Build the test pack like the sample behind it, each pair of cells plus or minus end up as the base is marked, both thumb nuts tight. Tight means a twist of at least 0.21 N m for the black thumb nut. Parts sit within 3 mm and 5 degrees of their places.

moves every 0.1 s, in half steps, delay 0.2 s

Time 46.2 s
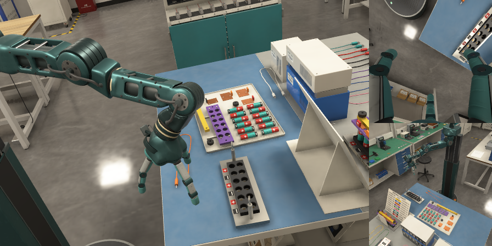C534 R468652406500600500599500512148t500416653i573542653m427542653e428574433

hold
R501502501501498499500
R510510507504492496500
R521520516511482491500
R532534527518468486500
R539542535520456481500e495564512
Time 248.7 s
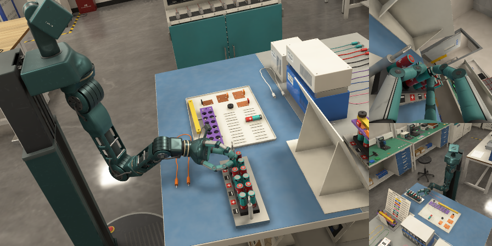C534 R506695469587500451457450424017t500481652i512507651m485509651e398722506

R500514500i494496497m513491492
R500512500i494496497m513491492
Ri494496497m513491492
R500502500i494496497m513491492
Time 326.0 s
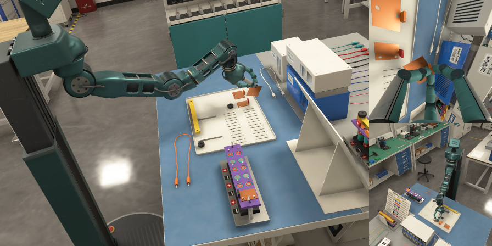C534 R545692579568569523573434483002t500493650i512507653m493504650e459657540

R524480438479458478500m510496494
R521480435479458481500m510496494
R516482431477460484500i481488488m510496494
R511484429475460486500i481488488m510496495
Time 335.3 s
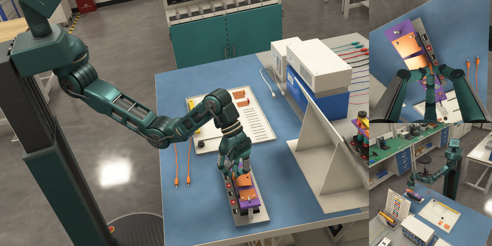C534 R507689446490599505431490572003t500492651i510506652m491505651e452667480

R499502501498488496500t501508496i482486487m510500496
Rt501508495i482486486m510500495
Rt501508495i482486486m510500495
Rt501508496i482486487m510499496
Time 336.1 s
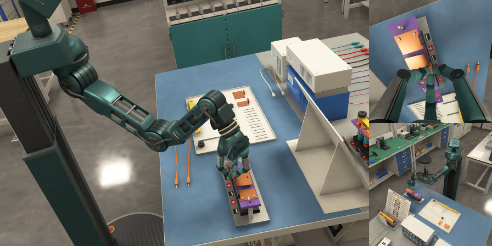C534 R507689446492600503425492566003t500492651i510506652m491505651e450669480

Rt501509495i482486487m510499495
Rt501509495i482486487m510499495
Rt501509495i482486487m510499495
R499500499504498496500t501509495i482486487m510499495
R497502497509492490500t501509495i483486487m510499495
R496502496509490487500t501509495i483486487m510499495
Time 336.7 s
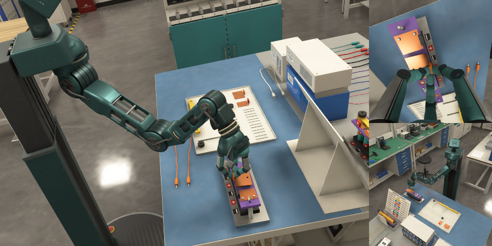C534 R507689446493600504425492566003t500492651i510506652m491505651e450669479

R499502499t501509495i483486487m510499495
R499506501501498499500t501509495i483486488m510499495
R500506503t501509495i483486488m510499495
R501506501t501509495i483486488m510499495
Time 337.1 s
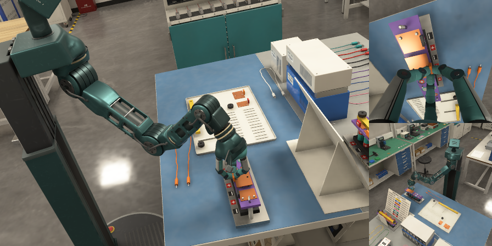C534 R506690445499600508422494562003t500492651i510506652m491505651e447671478

R500504500t501509495i483486488m510499495
R500504500t501509495i483486488m510499495
R500504500t501509495i483486488m510499495
R500504500t501509495i483486488m510498495
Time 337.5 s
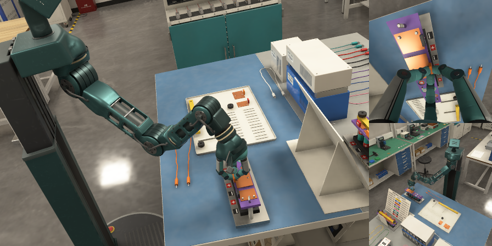C534 R507691446498600508422494562003t500492651i510506652m491505651e447672478

Rt501509495i483486488m510498495
Rt501509495i483486488m510498495
Rt501509495i483486488m510498495
Rt501510495i483486488m510498495
Rt501510495i483486488m510498495
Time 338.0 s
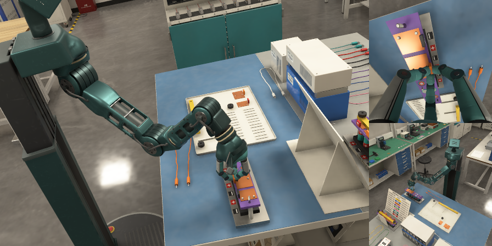C534 R507692446498600508422494562003t500492651i510506652m492505651e447672478

Rt501510495i483486488m510498495
Rt501509495i483486488m510498495
R500502500t501509494i483486488m510498495
Rt501505498i491493495m505499498
Rt500500501i499500500m501500500
Rt500499500i501500500m499500500
Rt500498499i501501499m499501499
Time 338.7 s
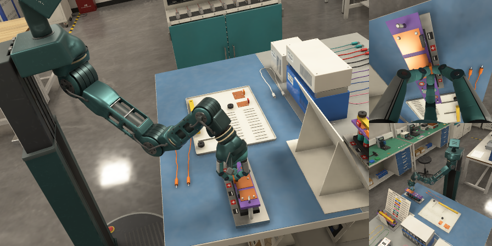C534 R507692446498600508422494562004t500492651i511506652m491505651e447672478

Rt500498499i501501499m498501499
Rt500497500i502501500m497502500
Rt500492501i505503500m494503501
Rt500491501i504502500
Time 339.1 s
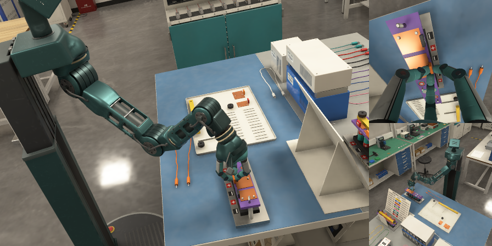C534 R507692446498600508422494562009t500489651i513507652m489506651e447672478

Rt500494501m496502501
hold
hold
hold
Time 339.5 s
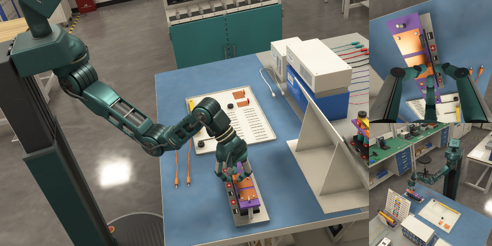C534 R507692445498600508422494562022t500481652i517510652m484509652e447672478

R499486501500502500500
R500472503501506499500t500499500i501501500m498501500
R505464512506514500500
R510468531511522499500
R521482557518528498500
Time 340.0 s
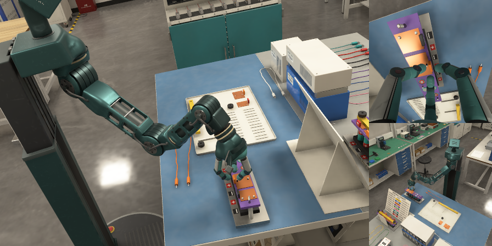C534 R507690446499600508423494563023t500480652i517510652m483510652e448671478

R529498578527530497500
R536506589530532497500
R539508592530536497500
R543508590530538497500
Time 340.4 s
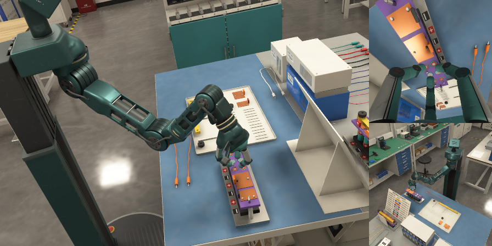C534 R511686459504597523438484577025t500480652i518510652m482510652e452668482

R543508590530538497500
R543504587530538497500
R542504584530538497500
R545504581527540497500
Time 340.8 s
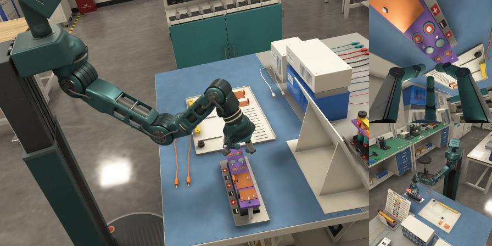C534 R519687476513591539457470585025t500480652i518510652m482510652e454668487

R544504580525540499500
R545502578525542499500
R543502574525542499500
R543500571523544499500
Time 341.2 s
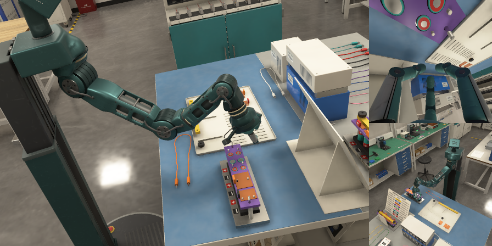C534 R530688496529581551484452586025t500480652i518510652m482510652e457668496

R542502570523544499500
R542500567523544499500
R540502563523544499500
R539500562523544499500
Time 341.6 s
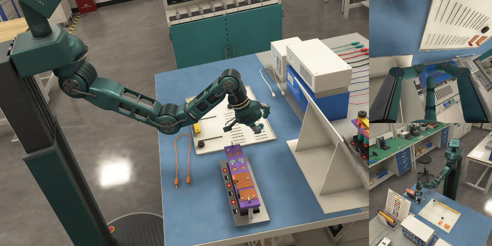C534 R539688510544573552507439579025t500480652i518510652m482510652e458668501

R536502559524546500500
R533502556523546502500
R531502555521546500500
R528502552521546500500
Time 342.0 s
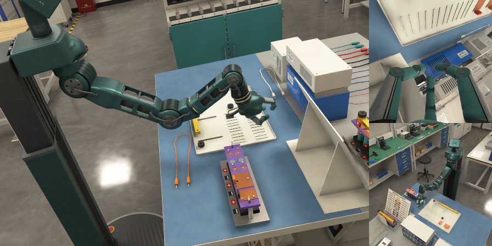C534 R548688524562564545533426559025t500480652i518510652m482510652e459667511

R524504548521546500500
R521504546523546502500
R518504546523546502500
R514504545523546502500
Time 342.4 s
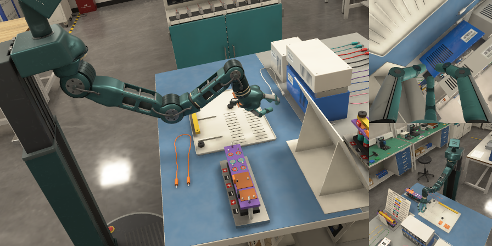C534 R554689534575558531549419533025t500480652i518510652m482510652e459667518

R511506542523544502500
R506504527516528501500
hold
R499498499500502500500
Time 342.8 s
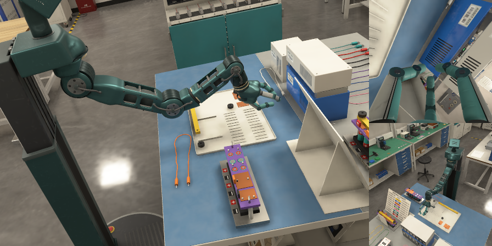C534 R557690542581556517556417506025t500480652i518510652m482510652e459666523

hold
R500500500
R502500504503502500500
R502504518510518501500
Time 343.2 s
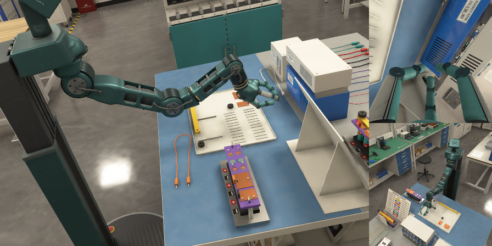C534 R557690543582556514556417501025t500480652i518510652m482510652e459666524

R502506534519536503500
R498508544524544503500
R494508546526546504500
R489512544527546506500
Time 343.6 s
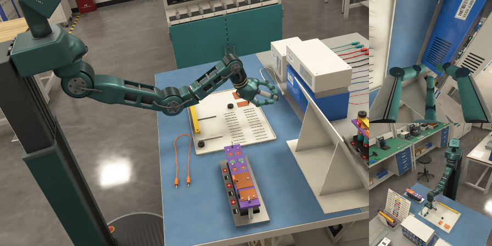C534 R557691548583556505556419484025t500480652i518510652m482510652e458665529

R488510546529546504500
R485514546530546506500
R483514546529544507500
R480514549530544508500
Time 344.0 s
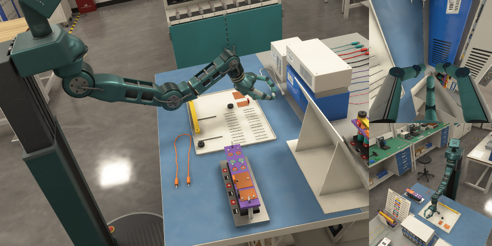C534 R555693557580559488547427451025t500480652i518510652m482510652e457663536

R477514552533544508500
R474514555534542510500
R472516555534542510500
R472514558534542510500
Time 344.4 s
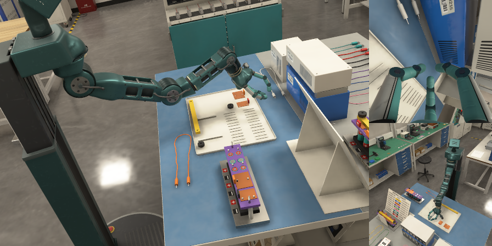C534 R551696567570568478531444423025t500480652i518510652m482510652e456662542

R472516561536540511500
R471514565537540512500
R471512568539538514500
R472510569539538514500
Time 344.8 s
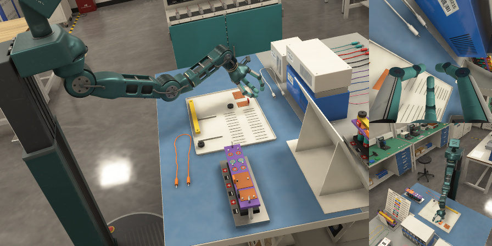C534 R544700580558578477508467406025t500480652i518510652m482510652e454660547

R472510569540536515500
R475508569542534513500
R481506566539532511500
R484506556533526511500
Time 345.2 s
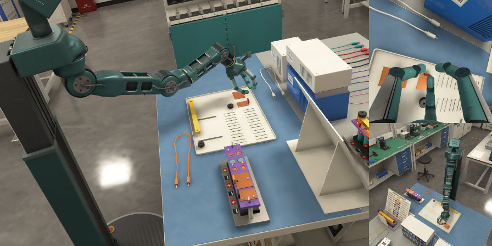C534 R538702595544589488483495402025t500480652i518510652m482510652e453658551

R488508546527520509500
R493510532520514505500
R497512519513510504500
R499508507
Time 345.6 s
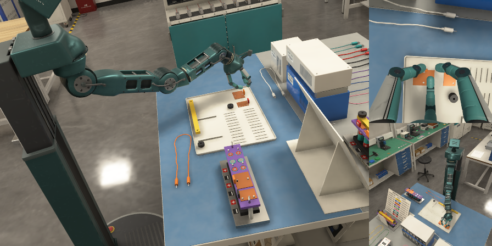C534 R535704606536593501465514407025t500480652i518510652m482510652e452657554

R500502503
R500500500501500499500
hold
R500500500
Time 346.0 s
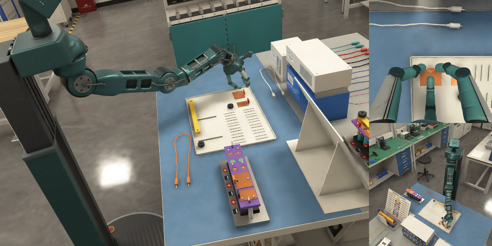C534 R534705608535594503462517409025t500480652i518510652m482510652e452657554

hold
hold
hold
R501510499
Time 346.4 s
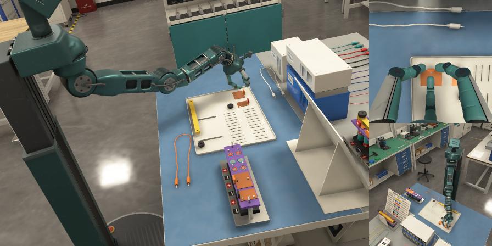C534 R534705608535593504462518409025t500480652i518510652m482510652e452657554

R501522499
R501528499
R501526499499500499500
R501526499
R500526500
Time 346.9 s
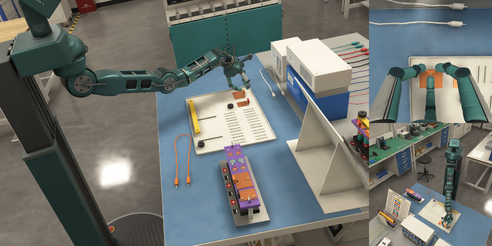C534 R535710608535593504462518409025t500480652i518510652m482510652e452657554

hold
R500506500
R500502500
Rt500504500i496498500m503498501
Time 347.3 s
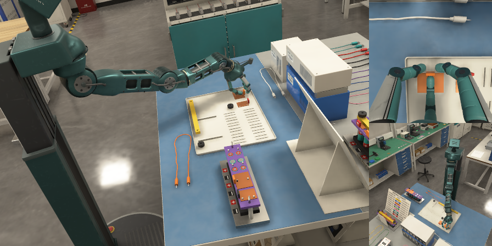C534 R535714608536593503462518409025t500480652i518510652m482510652e452656554

hold
Rt500504500i496498500m503498501
R500500500t500504500i496498500m499501500
Rt500504500i496498500
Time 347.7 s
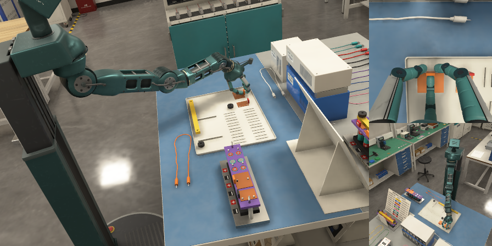C534 R535714608536593503462518409017t500484652i515508652m486508652e452656554

Rt500504500i496498500
Rt500504500i496497500
Rt500505500i495497500
Rt500505500i495497500
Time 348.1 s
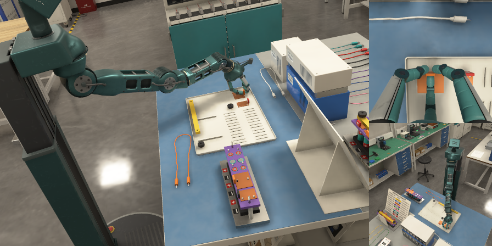C534 R535714608536593503462518409012t500488652i511506653m484509652e452656554

Rt500505500i495497500
Rt500501499i498499499m501500500
Rt500504497i493496495m506497497
Rt500506496i492495494m507496497
Rt500507496i491495494m508495496
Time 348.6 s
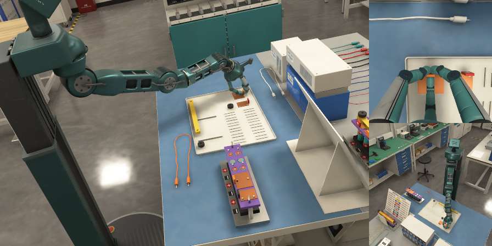C534 R535714608536593503462518409007t500491653i507504653m484509652e452656554

Rt500508496i490494493m509495495
Ri489494493m510494495
hold
hold
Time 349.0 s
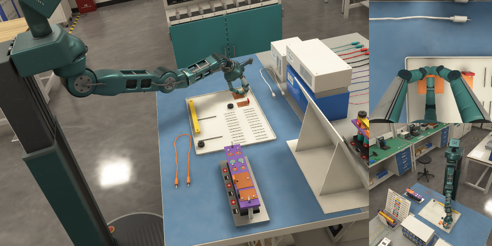C534 R535714608536593503462518409004t500493652i506503652m486508651e452656554

R500488500
R499474499501500501500
R490466493502502507500
R475466486504506514500
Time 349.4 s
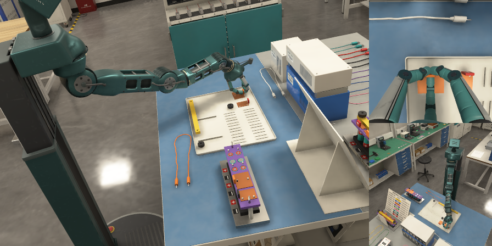C534 R535712608536593503462518409003t500493652i506503652m487508651e452657554

R452474476503510524500
R429486465503514532500t500509495i488493492m510494494
R420496454502518534500t500510495i486492491m512493494
R421502447500520533500t500511494i485491490m513492493
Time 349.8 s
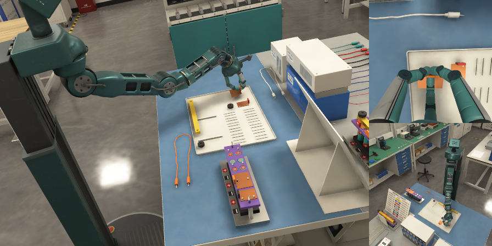C534 R527706604524597504456515412003t500493652i506503652m487508651e450664551

R435510447497518527500
R451516450494516522500
R468518461495512514500
R483518474496508510500
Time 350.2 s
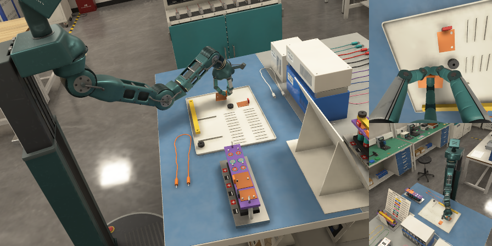C534 R513707595506600503444506417002t500493651i506503652m487507651e446672547

R492512488
hold
hold
hold
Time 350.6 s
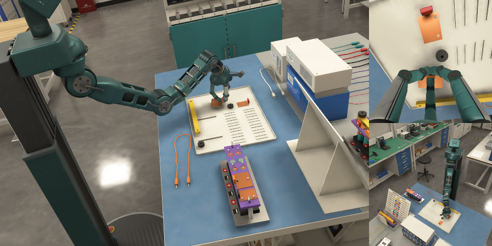C534 R508710589499600500438499421002t500493651i506503652m487507651e444675544

hold
R499504504498500496500
R499510507498500493500
R496514510500498492500
R498512509500498492500
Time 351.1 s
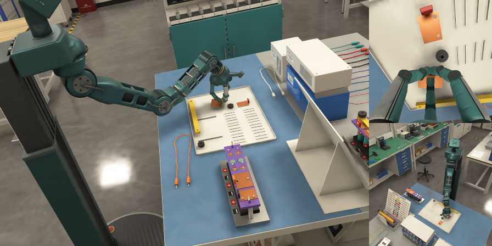C534 R508711589501600499439500421002t500493651i506503652m487507651e444676544

R499512504500498494500
R499510501500500497500
Rt500505496i491495493m509495495
Rt500494499i503502498m501500499
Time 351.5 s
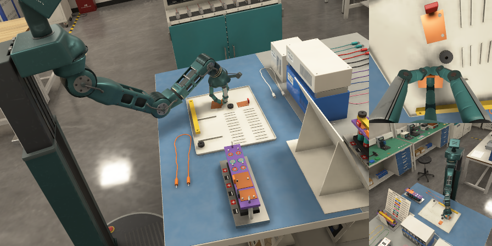C534 R508714591505600499440503420002t500493651i506503652m487507651e441678545

Rt500487501i512507501m495503501
Rt500487502i513507502m494503502
Ri511506502
Ri504503501m498501501
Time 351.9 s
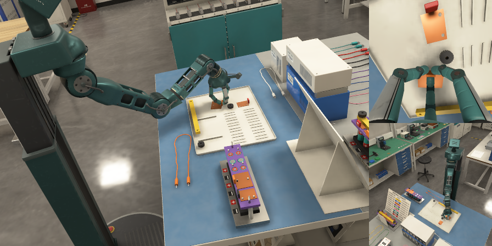C534 R508714591506600499439503421020t500482652i514508652m484509652e441679545

hold
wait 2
R500486500
R500470500500498500500
R500456500499492501500
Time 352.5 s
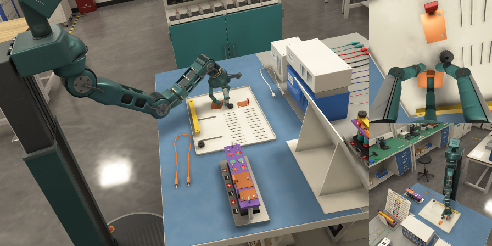C534 R508714591506600499439503421027t500479653i519511653m482511653e441678545

R497454500497482503500t500501500i499499500
R494466503496468504500
R496482504495454506500
R497492503495446506500
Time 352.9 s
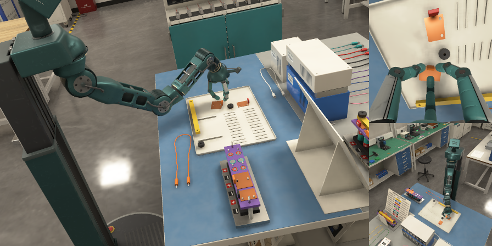C534 R507705591505600498447501415026t500479653i518511653m482511653e444674546

R500496500496442504500
R499498499499442504500
R499498499500444503500
R499498499503446503500
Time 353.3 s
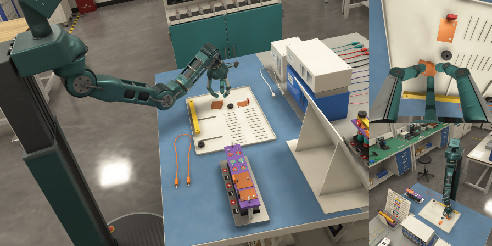C534 R507704591503600496478497402025t500480653i518510653m482511653e448670546

R499498499503448503500
R497498500504456504500
R497500500503466503500
R497508497503478503500
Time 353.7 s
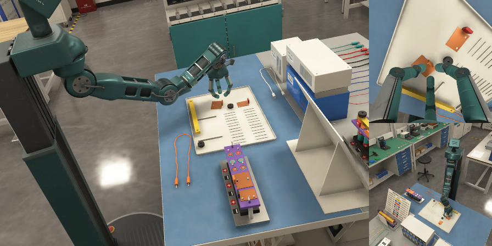C534 R506703591502600498518498402025t500480653i518510653m482511653e452664546

R497512497501486501500
R499510499
hold
hold
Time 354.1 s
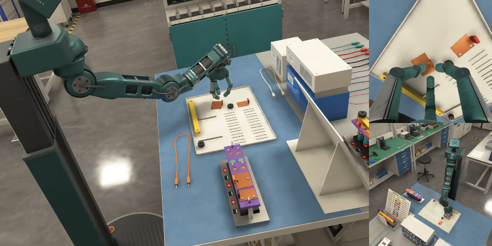C534 R506705591501600500537500407025t500480653i518510653m482511653e454661545

hold
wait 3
R500510500
R500522500
R500528500499502501500
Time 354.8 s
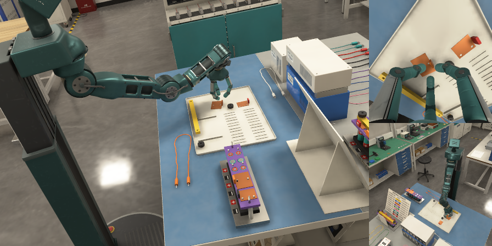C534 R506705591501600500537500407025t500480653i518510653m482511653e454661545

R500526500
R500526500500502500500
R500526500
R500516500
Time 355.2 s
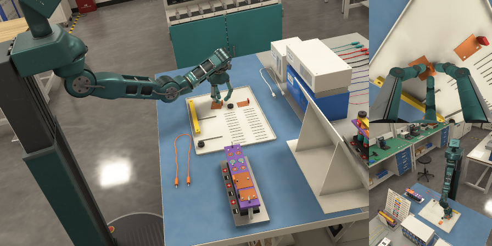C534 R506712591500600499536500407025t500480653i518510653m482511653e454663545

R500506500
hold
Rt500503500i497498500m503498500
Rt500505500i495497500m505497500
